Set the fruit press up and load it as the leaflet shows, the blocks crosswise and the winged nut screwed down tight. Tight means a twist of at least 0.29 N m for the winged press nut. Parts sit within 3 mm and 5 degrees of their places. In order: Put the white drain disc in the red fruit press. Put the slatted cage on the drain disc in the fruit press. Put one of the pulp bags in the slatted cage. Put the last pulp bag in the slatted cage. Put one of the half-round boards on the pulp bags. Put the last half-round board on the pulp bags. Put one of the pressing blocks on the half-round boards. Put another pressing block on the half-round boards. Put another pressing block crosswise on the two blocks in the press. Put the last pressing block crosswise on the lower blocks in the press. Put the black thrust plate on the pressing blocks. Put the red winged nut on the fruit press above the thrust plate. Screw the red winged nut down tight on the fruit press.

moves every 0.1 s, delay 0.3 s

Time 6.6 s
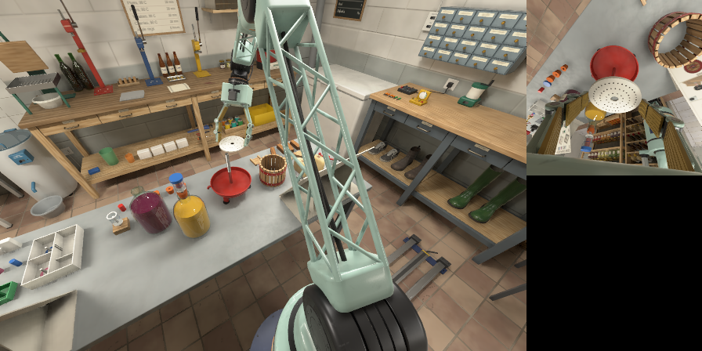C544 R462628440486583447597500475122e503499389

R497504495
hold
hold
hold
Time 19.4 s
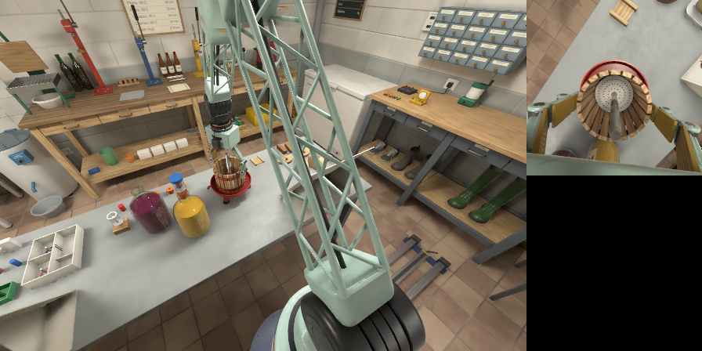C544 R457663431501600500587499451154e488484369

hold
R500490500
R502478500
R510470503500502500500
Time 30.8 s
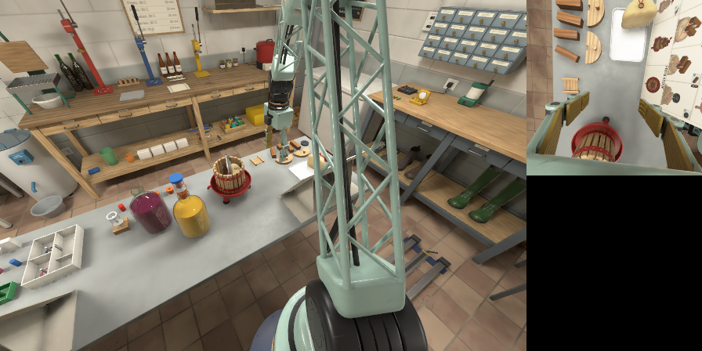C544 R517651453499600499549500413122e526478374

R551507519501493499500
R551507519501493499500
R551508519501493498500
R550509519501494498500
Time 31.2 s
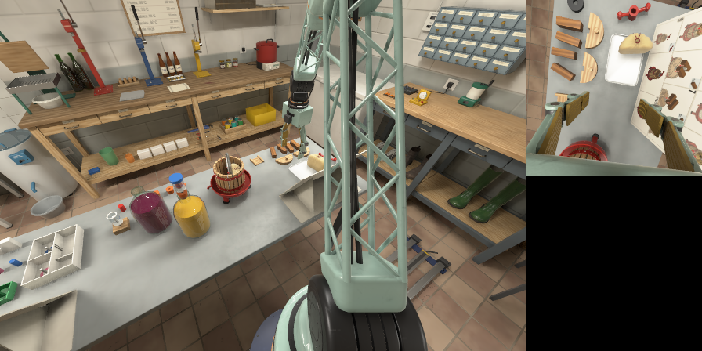C544 R540653461499600499558500419122e538483380

R550511518501494498500
R548514518501493499500
R542515515501494499500
R534516513501496498500
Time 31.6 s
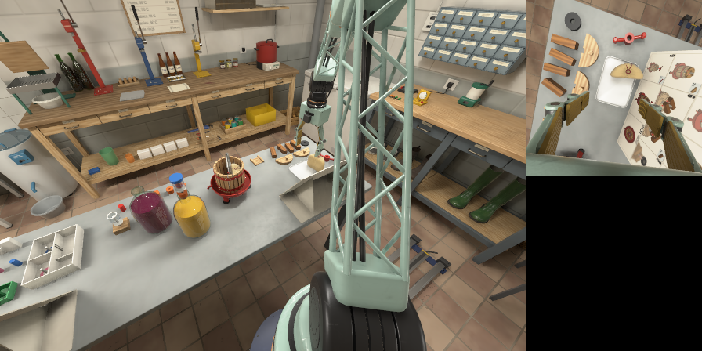C544 R562657469499600499566500425122e551489385

R520514508502497498500
R509512504502498498500
R503506501
hold
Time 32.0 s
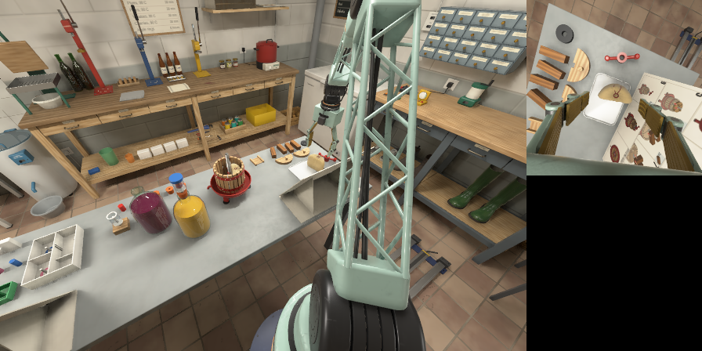C544 R579664476499600499572500431122e563498391

hold
hold
R499500500500500500500
hold
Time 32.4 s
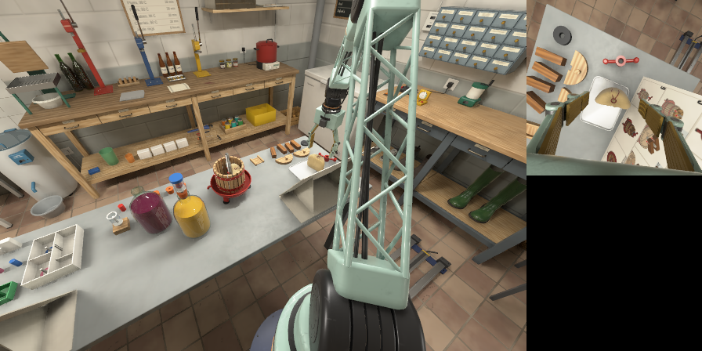C544 R581666476500600500573500432122e564500393

hold
hold
R500508500500501500500
R500517500500502500500
R501522501
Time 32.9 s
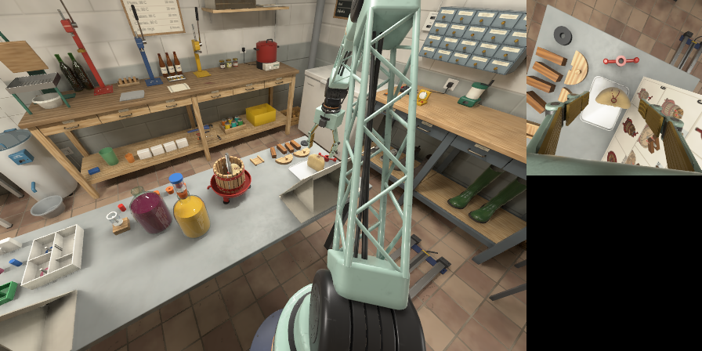C544 R580666476500600500573500432122e564499392

R501520500
R500516500
R499512500500500500463
R500506500
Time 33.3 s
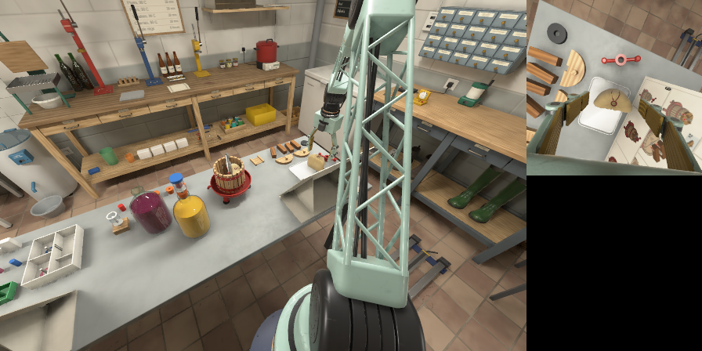C544 R581673476500600500572500431122e564503395

hold
R500501500
hold
hold
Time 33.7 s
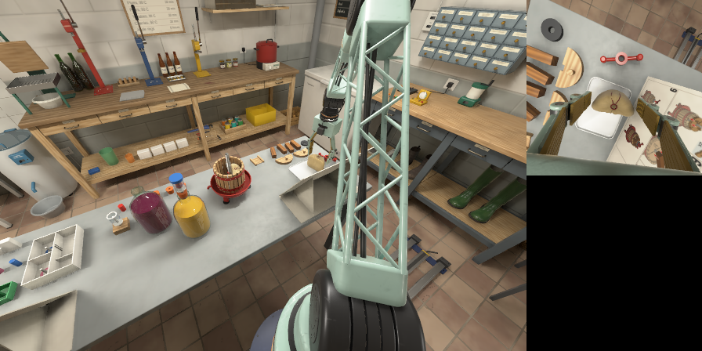C544 R580677476500600499572500431106e565506398

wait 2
R500489500500499500500
R499476500500497500500
R498461499500491500500
R498453500500485500500
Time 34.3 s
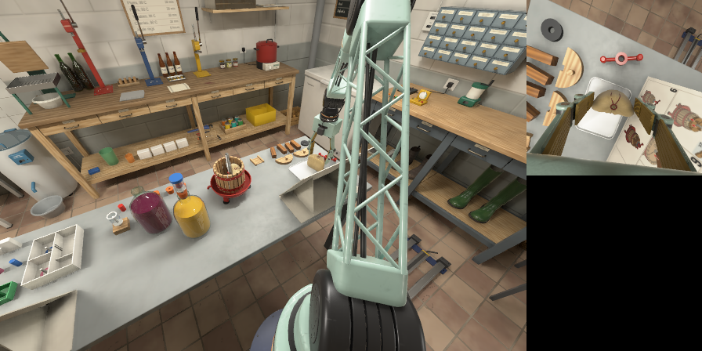C544 R580677476500600500572500431100e565506398

R496449498499482500500
R493449498499481500500
R490450497499481500500
R488450496499481500500
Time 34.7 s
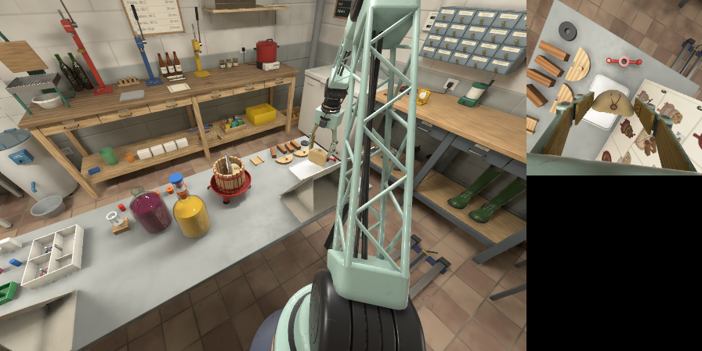C544 R580663476500600501581500441100e563497391

R485451495500482500500
R482453494499482501500
R478455492499481501500
R475457492499481500500
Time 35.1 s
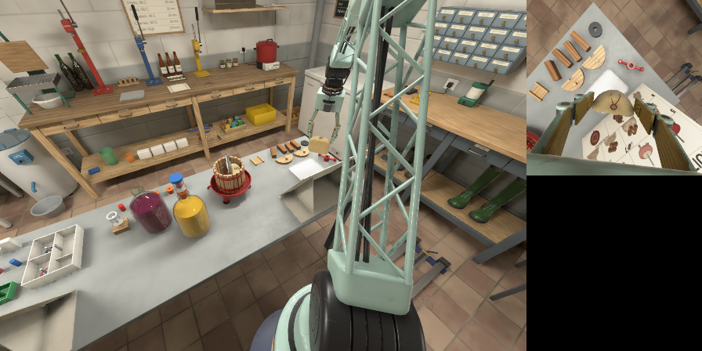C544 R576641474501600500594499467100e559486381

R472459491499481500500
R469461490499481501500
R466465488499481501500
R463467487499482501500
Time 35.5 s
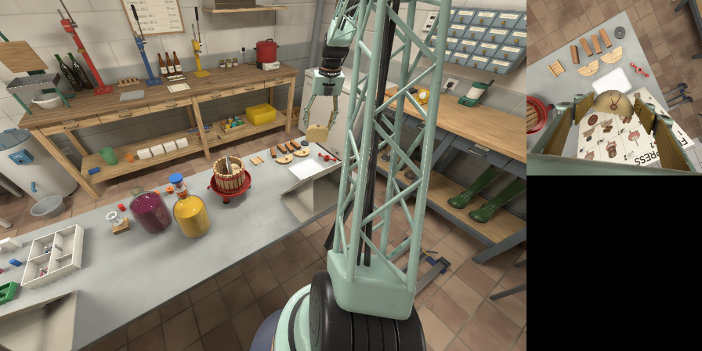C544 R566622471501600501600499495100e553475371

R460471486499482500500
R459474486499481500500
R457477485499481501500
R456480485498481501500
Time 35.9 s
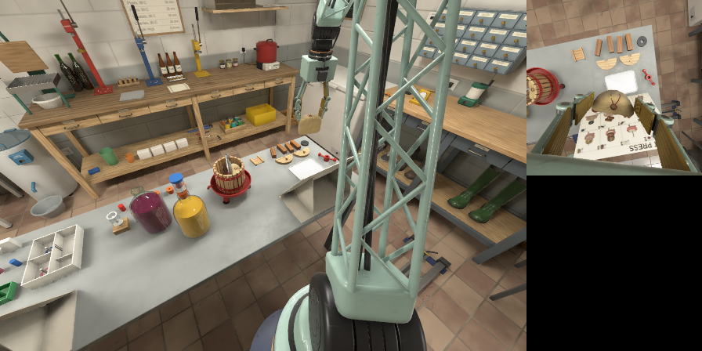C544 R552606466501600501597499523100e545467361

R455484485499482501500
R454487484499482501500
R454489483499481501500
R453491483499481501500
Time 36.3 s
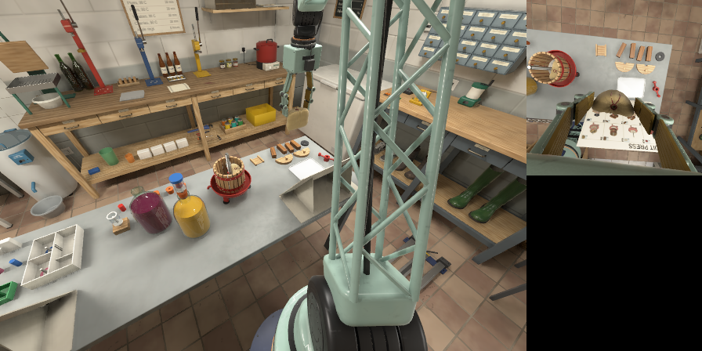C544 R533596459501600501586498550100e536461352

R453494484499481501500
R453496483499481501500
R453499483499482502500
R452501483499482502500
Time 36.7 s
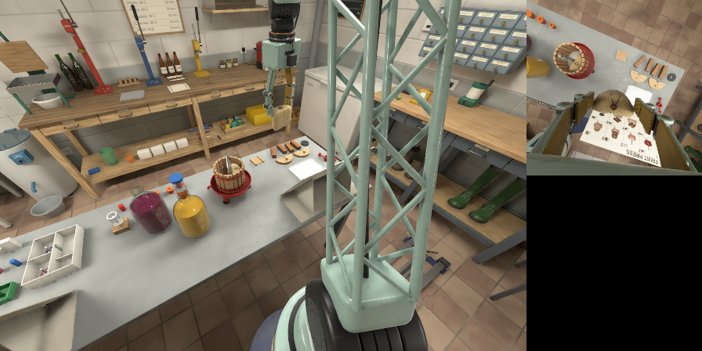C544 R513592452502600501569498573100e528458345

R452503484499481501500
R453505484499481501500
R453508484499481501500
R454510483499481501500
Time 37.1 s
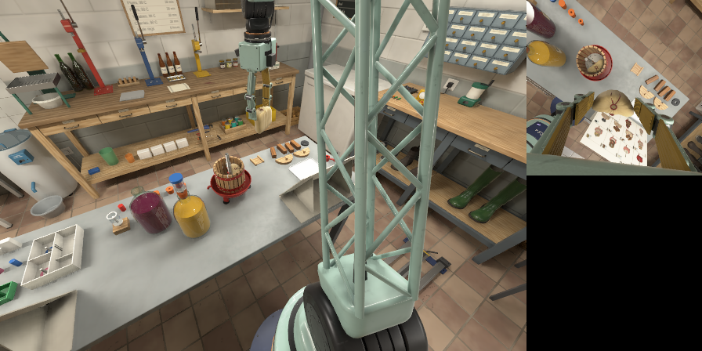C544 R493591445501600501545499589100e519456341

R454513484499482501500
R455515484499482502500
R457519485499481502500
R460522486500482502500
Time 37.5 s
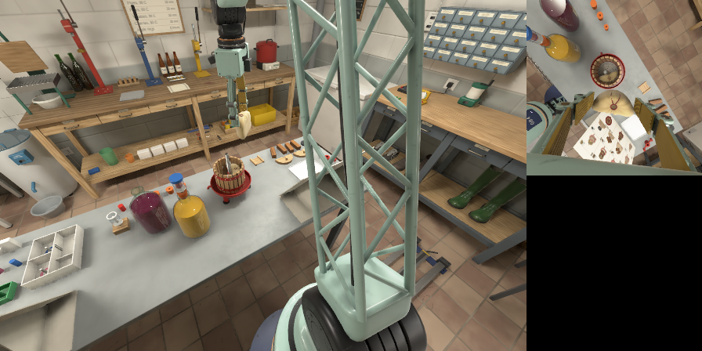C544 R472595437502600501517499598100e510457339

R467524489500484501500
R476524491500487501500
R487520495500490502500
R495513498500494502500
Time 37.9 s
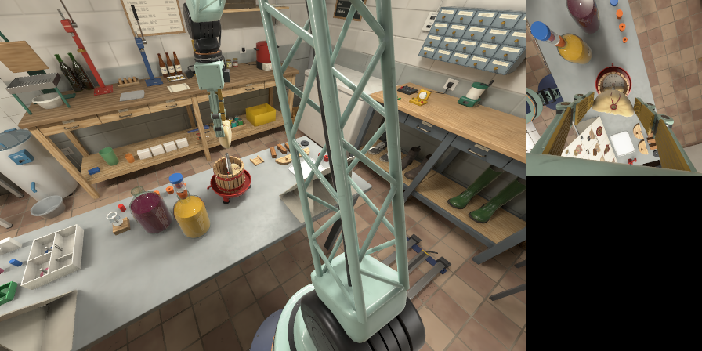C544 R454603431501600500489500599100e501460340

R500505500
R500501501500500500500
hold
R500499500
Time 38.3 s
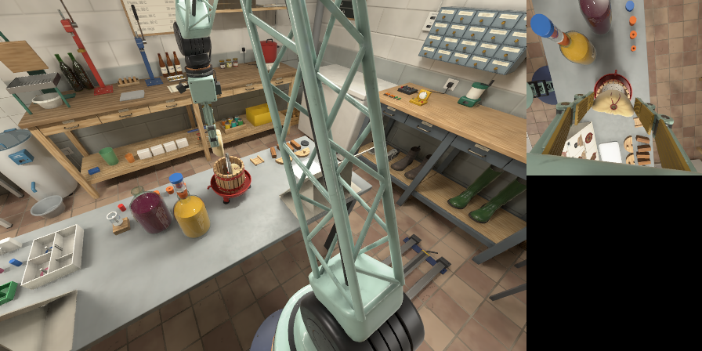C544 R446612428500600500473500596100e496463342

hold
hold
hold
R500508499
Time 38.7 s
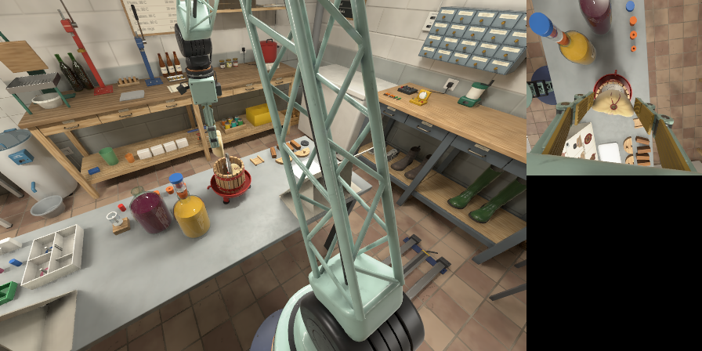C544 R447613428500600500473500596100e496463343

R501519499
R500531500
R500536500
R500540500
R501540499
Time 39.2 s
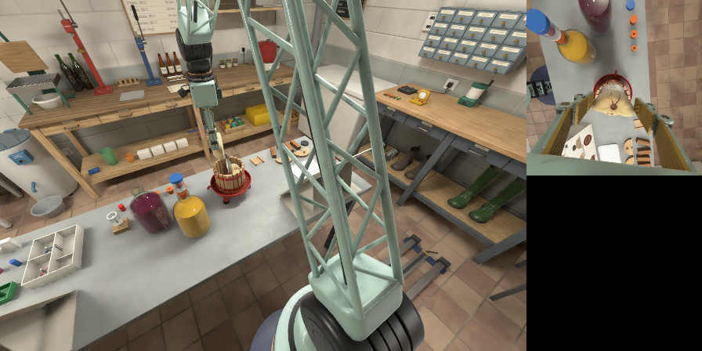C544 R447617428500600500473500596100e495464344

R501538499
R500536499
R500529500
R500521500
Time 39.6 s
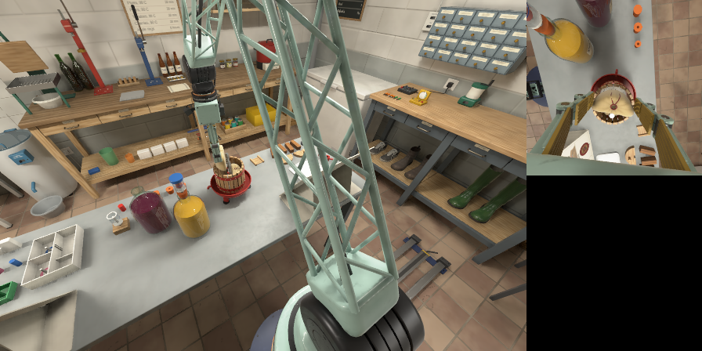C544 R447634428500600500473500596100e490470352

R501514500
R501510499
R500506499
R500502500500500500540
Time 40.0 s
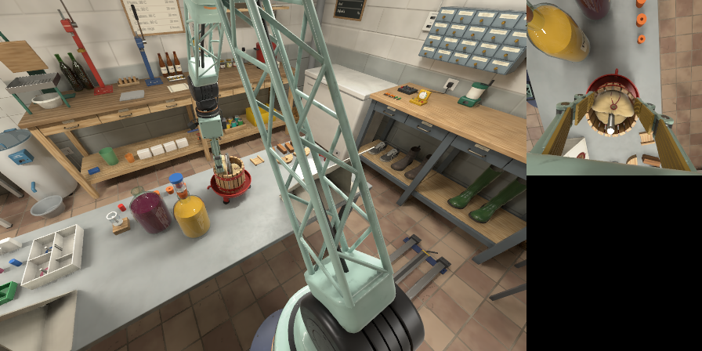C544 R447648428500600500473500596100e486476359

R500499500500500500540
R500499500500500500540
R500500500500500500534
hold
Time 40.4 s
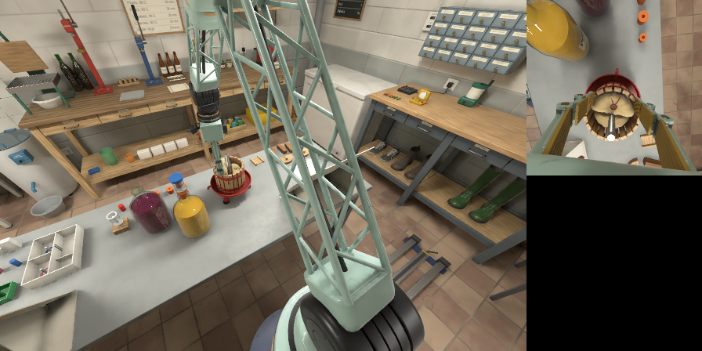C544 R447651428500600500473500596101e486478360

hold
hold
hold
hold
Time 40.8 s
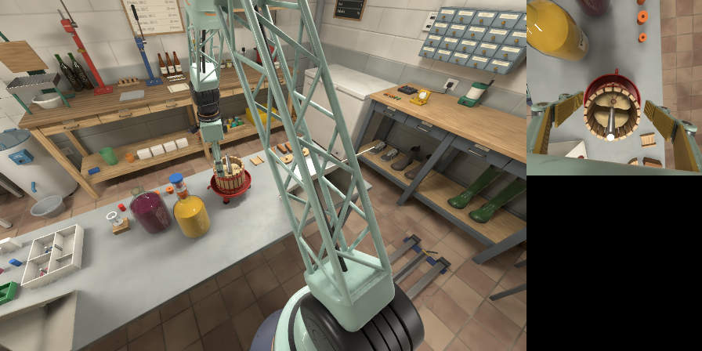C544 R447651428500600500473500596146e486478360

hold
R506493504500503500500
R514487510500507500500
R527487519500511500500
R537493526499514500500
R543497530499516500500
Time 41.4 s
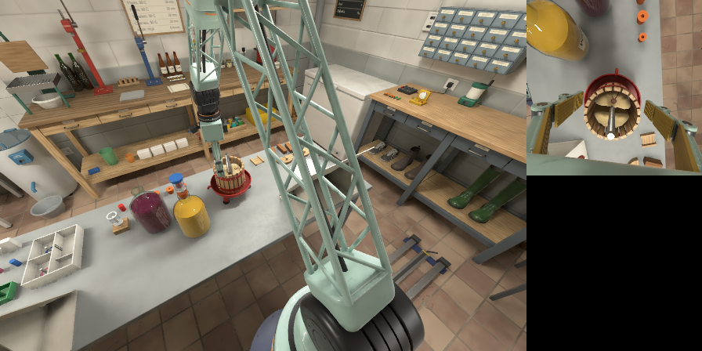C544 R448650428500600501475499597146e487477360

R544499531500517500500
R544503530501517499500
R544505531501516499500
R544506531501516499500
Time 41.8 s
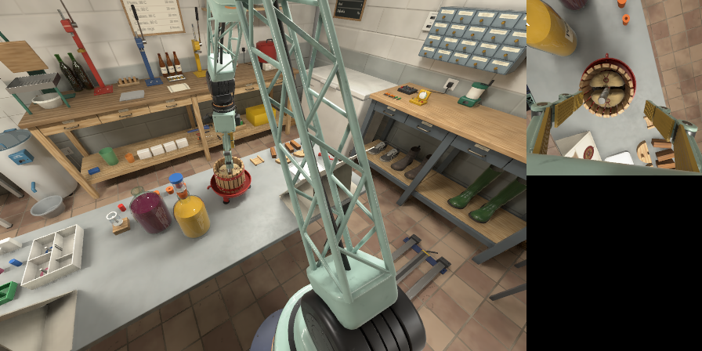C544 R462646439500600500495500600146e496477364

R544507531501516499460
R543508530501516499460
R543509530501517498460
R543511530501517498460
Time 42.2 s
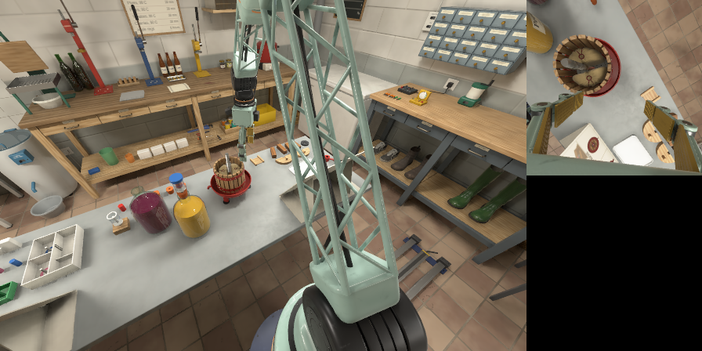C544 R481648452499600499520501598146e507481373

R542513531502516498460
R542515530502516499460
R542516529501516499460
R541519529501516499460
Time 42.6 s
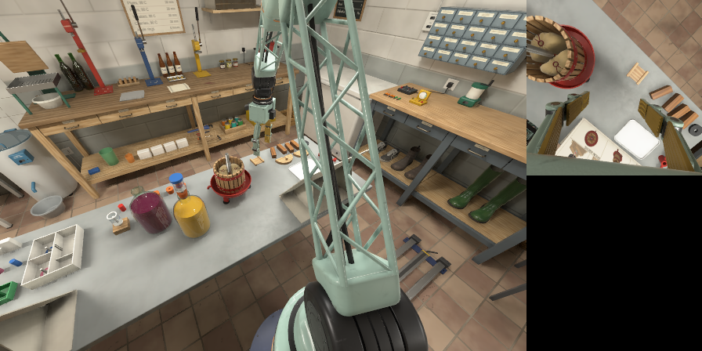C544 R500652466499600499545502589114e517487382

R539521528502517499465
R538525527502517498500
R535529525502516498500
R527532520502514499500
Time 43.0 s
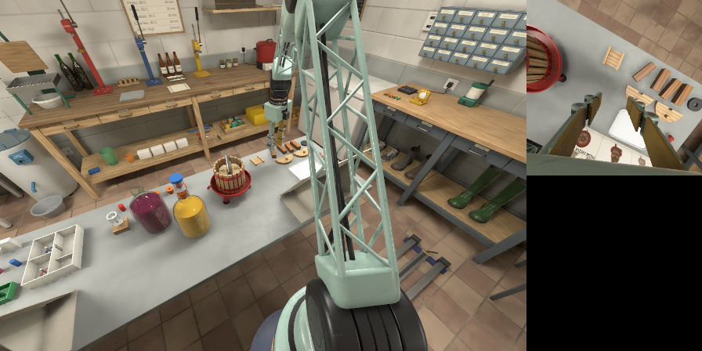C544 R518659479499600498565502576057e528496392

R519529513502511499500
R509522507502508499500
R503515503502505499500
R500507500
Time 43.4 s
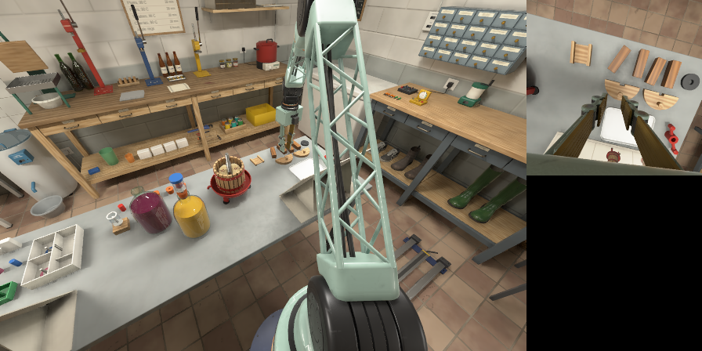C544 R533671489499600498582502558036e536509401

hold
R500500500501500499500
R500500500
hold
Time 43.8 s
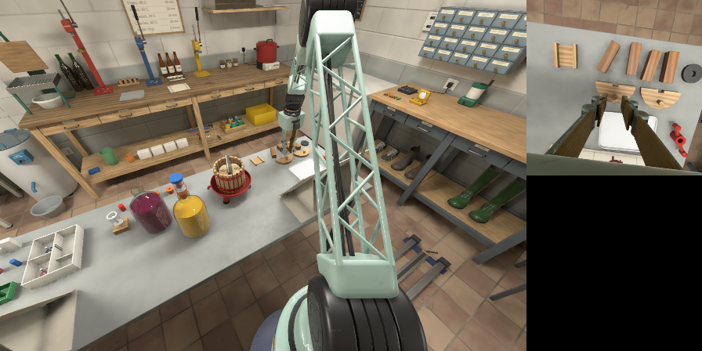C544 R536678491499600499586501551036e538513405

hold
hold
hold
R500508500
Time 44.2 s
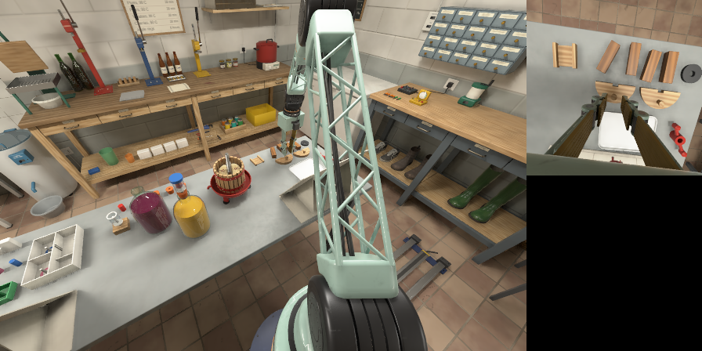C544 R536678491500600500586500551036e537513405

R500516500
R499522500
R499521500
R500517500
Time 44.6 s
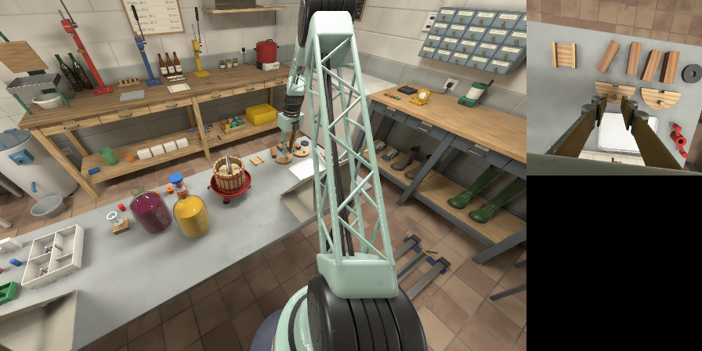C544 R536680491500600500586500551036e537514405

R500511500501500500464
R500505500
R500503500
hold
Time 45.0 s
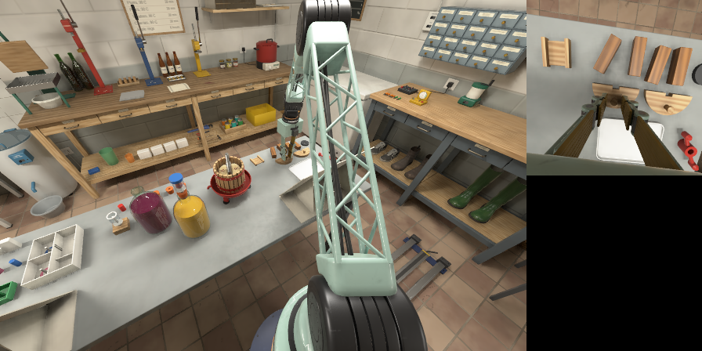C544 R536688491500600499586500551036e537519408

hold
hold
hold
hold
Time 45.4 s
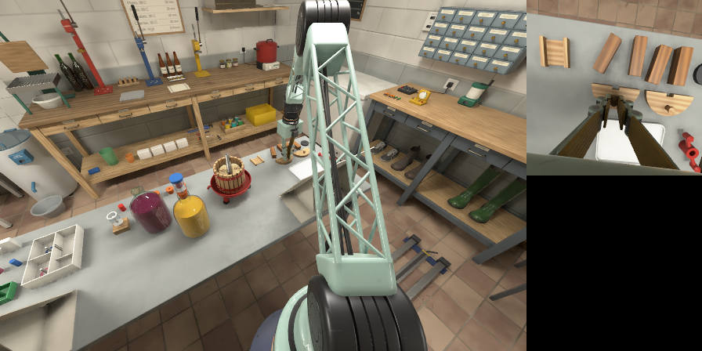C544 R536689491500600500586500551016e537520409

hold
R500489500
R500476500500503500500
R498462498500509500500
R495455496499514500500
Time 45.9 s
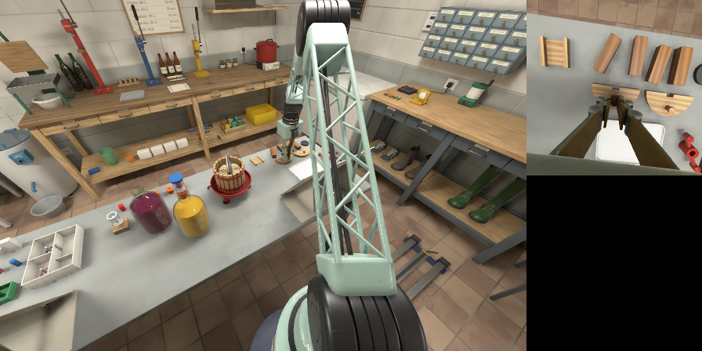C544 R536689491500600500586500551016e537520409

R490451493499517500500
R486451491499518500500
R481454488498519500500
R478456485498519500500
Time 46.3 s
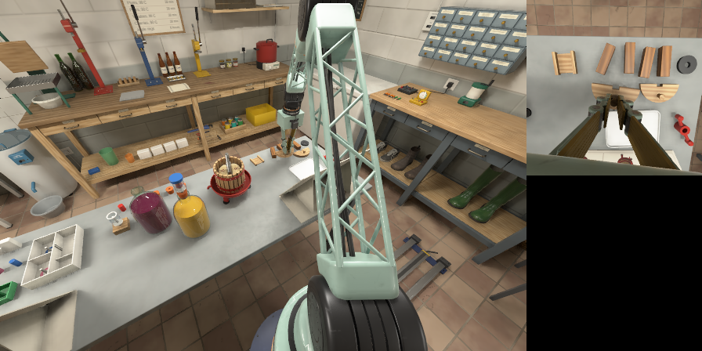C544 R534672490500600501593499536016e536510403

R475459483498518500500
R472460481499518501500
R470464479499518501500
R468466477498518500500
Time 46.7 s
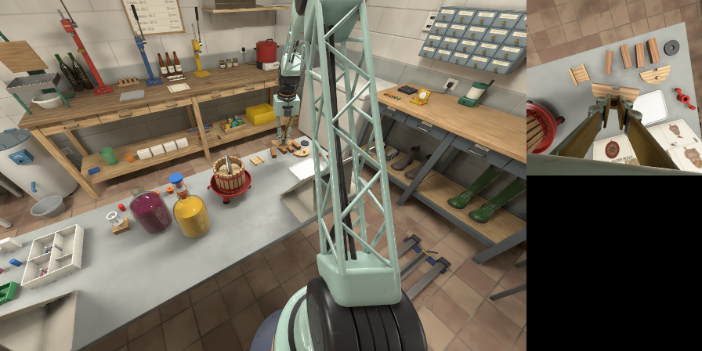C544 R526652484501600501600499508016e532496392

R466469476498518500500
R464471476498518501500
R464473475498519501500
R463476474498519501500
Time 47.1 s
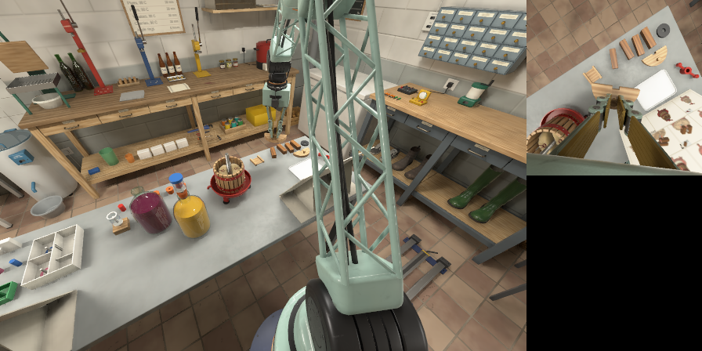C544 R513637475501600502598500481016e526484380

R461478473498518501500
R461480473499518501500
R460482472499518501500
R459484471498518501500
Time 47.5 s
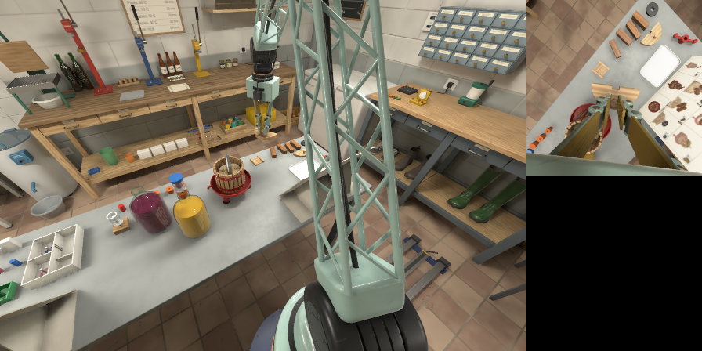C544 R497625463501600501589500454016e518475369

R458486471498518501500
R458489471498518501500
R458492470499518501500
R458495471499518501500
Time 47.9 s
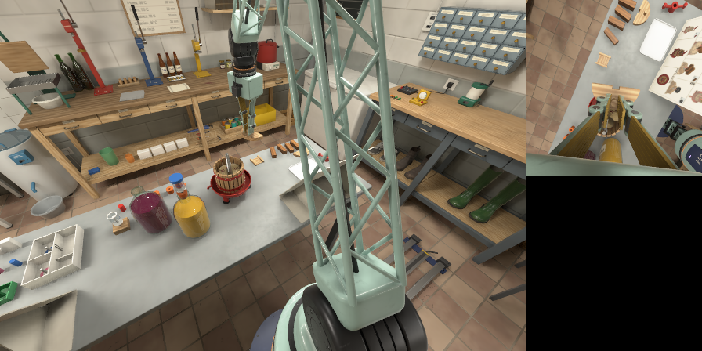C544 R480618451501600501572500431016e511468358

R458501471499518501500
R460506472499518501500
R466513476499516501500
R475518482499513501500
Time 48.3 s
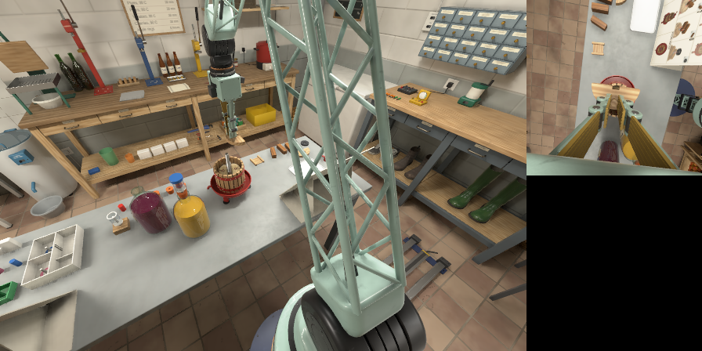C544 R462615438501600501550501414016e503464349

R486519491499509502500
R495514496499505502500
R500507499499502502500
R500502500
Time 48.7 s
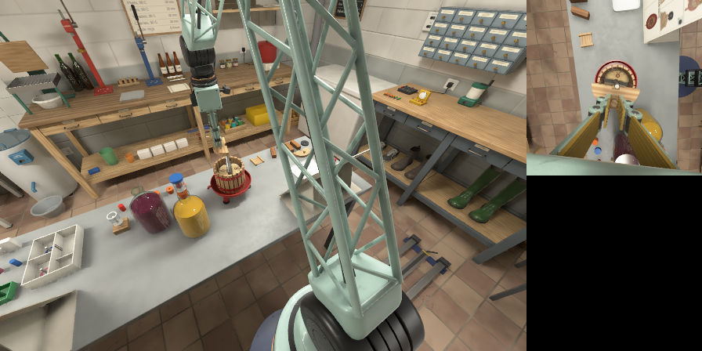C544 R449621429502600501530500405016e495465346

hold
hold
hold
hold
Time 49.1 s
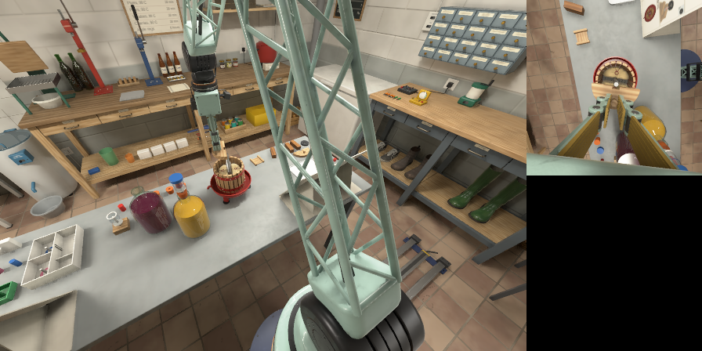C544 R448623428500600500527500404016e494466348

hold
R500510500500501499500
R501521500
R500534501
R500539501
R500538501
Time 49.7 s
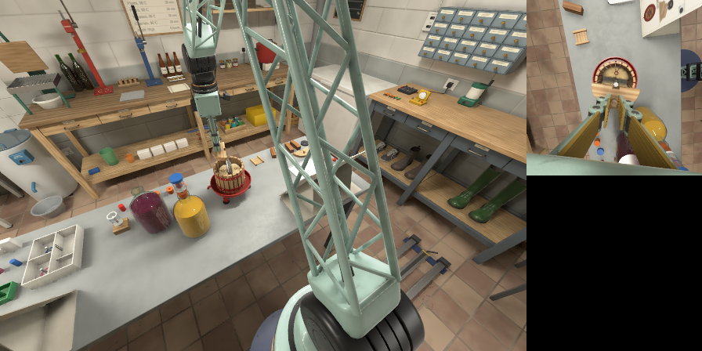C544 R448626428501600500526499403016e493467348

R501532499
R500524499
R500518500
R500513500
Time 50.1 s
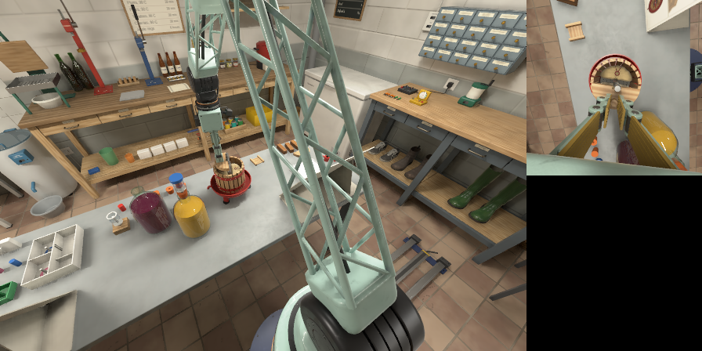C544 R448642428501600499526499403016e489474356

R500510500
R500506500
hold
hold
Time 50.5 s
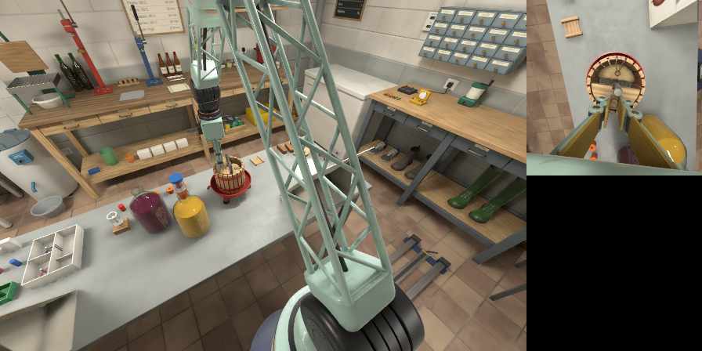C544 R448650428501600500526499403016e486477360

R500500500
R500500500500500500515
R500500500500500500514
hold
hold
